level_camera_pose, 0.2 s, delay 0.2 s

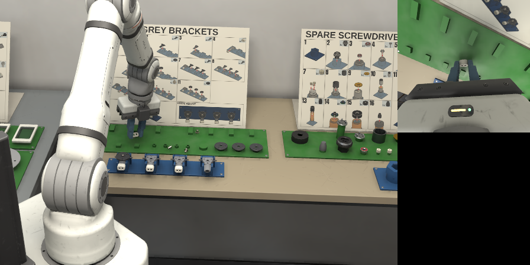R -160 995 1616, -13 99 11, 89 7 45, 20. Base. Camera 1024, 1 52 85, 100 -2 0
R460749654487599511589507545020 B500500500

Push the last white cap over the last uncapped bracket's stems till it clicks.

R460749654472589537582502557012
